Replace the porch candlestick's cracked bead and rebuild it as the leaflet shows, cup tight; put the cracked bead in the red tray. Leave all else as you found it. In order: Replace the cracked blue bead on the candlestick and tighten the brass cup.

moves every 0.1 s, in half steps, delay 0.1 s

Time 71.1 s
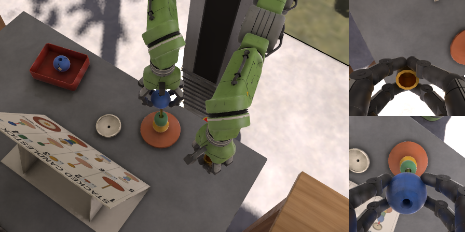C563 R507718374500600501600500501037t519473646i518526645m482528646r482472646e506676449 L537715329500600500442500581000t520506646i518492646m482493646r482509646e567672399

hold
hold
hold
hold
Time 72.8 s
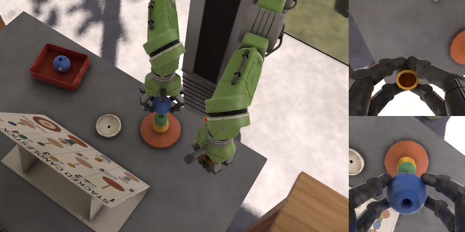C563 R507726374500600500600500501037t519473646i518526645m482528646r482472646e506682450 L537715329500600500442500581000t520506646i518492646m482493646r482509646e567672399

R498548502
R500538502
R499522504
R499508504
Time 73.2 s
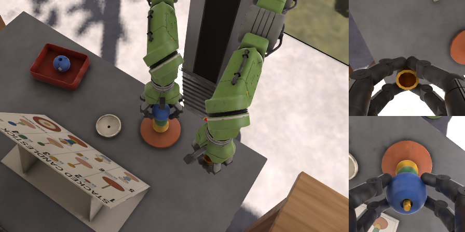C563 R507736374500600500600500501037t519473646i518526645m482528646r482472646e506688450 L537715329500600500442500581000t520506646i518492646m482493646r482509646e567672399

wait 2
Rt500504499i500495499m500491498r500509498
Rt500501500i500498500m500497500r500503500
Rt500499500i500501500m500501500r500499500
Rt500498500i500501500m500501500r500499500
Rt500498500i500502500m500502500r500498500
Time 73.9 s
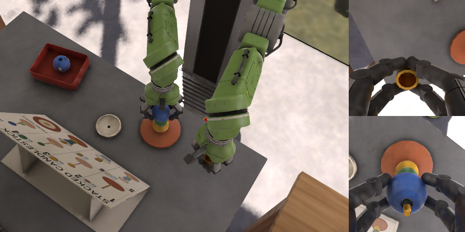C563 R507737374500600500600500501040t519472646i518528646m482530646r482470646e506689451 L537715329500600500442500581000t520506646i518492646m482493646r482509646e567672399

Rt500497500i500502500m500502500r500498500
Rt500494500i500506500m500506500r500494500
Rt500494500i500507500
Rm500504500
hold
Rt500499501i500502501
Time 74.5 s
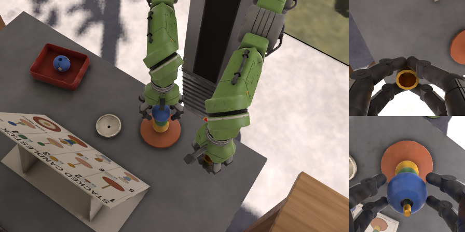C563 R507737374500600500600500501052t519466646i518534646m482535646r482465646e506689451 L537715329500600500442500581000t520506646i518492646m482493646r482509646e567672399

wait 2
R500488502t500494500i500505500m500506500r500494500
R500470502t499488500i500511500m500511500r500488500
R501450504t499485500i500514500m500514500r500485500
R493440506i500511500m500511500
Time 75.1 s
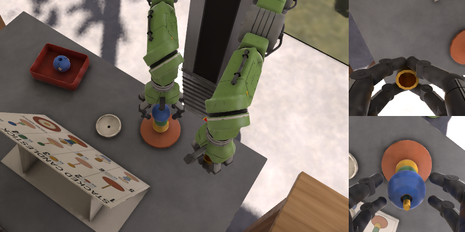C563 R507734374500600500600500501064t519459647i518540647m482540646r482460646e506687450 L537715329500600500442500581000t520506646i518492646m482493646r482509646e567672399

R462446506t500495500r500494500
R428464507
R404486508
R395506507
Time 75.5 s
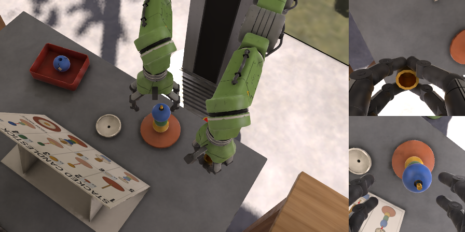C563 R500723375500600499600500501085t518449647i518550647m482551647r482449646e503681450 L537715329500600500442500581000t520506646i518492646m482493646r482509646e567672399

R400534508
R412558510
R430578508
R446592507
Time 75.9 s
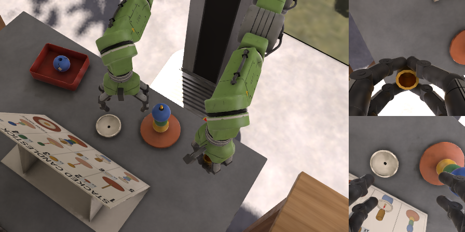C563 R479729376501600500600499501085t518449647i518550647m482551647r482449646e494683450 L537715329500600500442500581000t520506646i518492646m482493646r482509646e567672399

R456598505
R460596504
R468580504
R476560505
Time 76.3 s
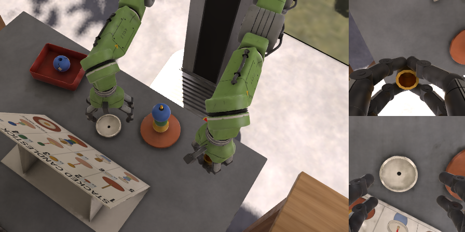C563 R469749376501600501600499501085t518449647i518551647m482551647r482449646e490691451 L537715329500600500442500581000t520506646i518492646m482493646r482509646e567672399

R486532503
R496510503
hold
hold
